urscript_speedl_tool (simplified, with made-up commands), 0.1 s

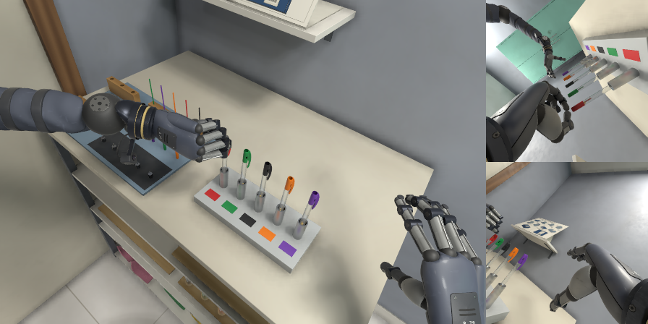R 258 372 215, -7 43 90, -3 -90 42, 96, tips 15 -12 123, 21 106 124, 4 106 125, -13 107 122, -28 104 102. L 2 373 424, 84 12 53, -53 -3 85, 0, tips 17 -37 107, 19 -53 108, 6 -43 72, -10 -41 64, -21 -39 58. Base. Camera 553, 6 72 69, 100 -8 0

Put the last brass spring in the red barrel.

right: speedl(in_tool([0.000, 0.000, 0.000, 0.00, 0.00, 0.00]), a=5)
right: rq_move(0)
right: set_thumb([0.000, 0.000, 0.000])
right: set_index([0.000, 0.000, 0.000])
right: set_middle([0.000, 0.000, 0.000])
right: set_ring([0.000, 0.000, 0.000])
right: set_little([0.000, 0.000, 0.000])
left: speedl(in_tool([0.000, 0.000, 0.000, 0.00, 0.00, 0.00]), a=5)
left: rq_move(244)
left: set_thumb([0.000, 0.018, 0.000])
left: set_index([-0.001, -0.032, -0.001])
left: set_middle([0.000, 0.000, 0.000])
left: set_ring([0.000, 0.000, 0.000])
left: set_little([0.000, 0.000, 0.000])
set_base([0.000, 0.000, 0.00])
